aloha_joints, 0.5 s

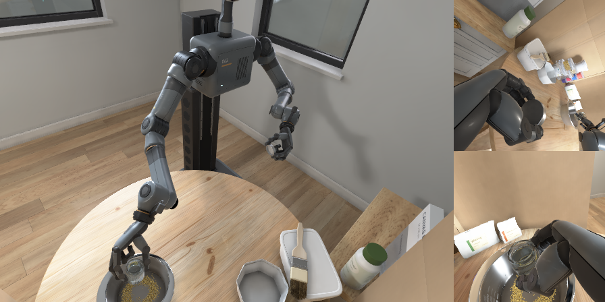R joints 4 44 11 67 -10 -43 123, 538 -757 110, 72 -23 -66, -24 -97 7, 42, tips 16 17 123, 26 73 125, 6 76 125, -14 43 57. L joints 22 35 -50 118 42 -32 107, 491 -110 191, -17 -98 -9, -88 11 47, 42, tips 16 -16 123, 26 -75 125, 6 -73 124, -14 -42 57. Torso joints 623. Camera 904 -822 846, -52 55 -65, 68 73 8
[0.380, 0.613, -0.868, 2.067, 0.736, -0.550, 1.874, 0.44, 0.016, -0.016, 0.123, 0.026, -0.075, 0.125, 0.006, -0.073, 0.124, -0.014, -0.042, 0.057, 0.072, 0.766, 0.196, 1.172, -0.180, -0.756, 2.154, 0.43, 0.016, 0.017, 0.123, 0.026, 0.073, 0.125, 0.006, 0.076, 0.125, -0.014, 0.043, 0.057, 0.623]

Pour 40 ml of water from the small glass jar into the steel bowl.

[0.408, 0.698, -0.935, 2.048, 0.705, -0.313, 1.615, 0.28, 0.020, -0.042, 0.118, 0.025, -0.062, 0.123, 0.006, -0.061, 0.120, -0.013, -0.042, 0.057, 0.117, 0.806, 0.076, 1.106, -0.343, -0.887, 2.065, 0.28, 0.020, 0.053, 0.112, 0.024, 0.054, 0.120, 0.006, 0.056, 0.119, -0.013, 0.043, 0.057, 0.623]
